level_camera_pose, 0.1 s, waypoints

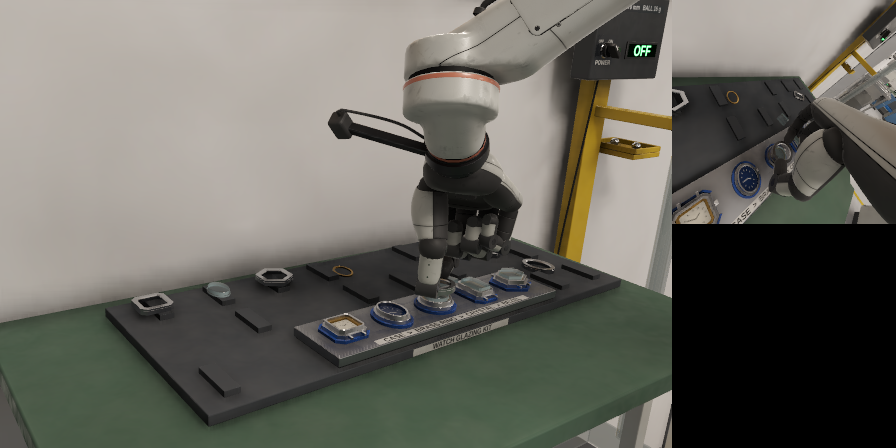R 141 320 780, 0 100 0, 39 0 92, 20, tips 24 38 155, 24 95 157, 9 64 90, -14 61 80, -32 60 73. Base. Camera 370, 2 30 95, 100 -5 0
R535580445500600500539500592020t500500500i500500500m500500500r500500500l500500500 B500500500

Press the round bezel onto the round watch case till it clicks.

R535582445499600500539500592005t501515494i502485494m500500501r500500499
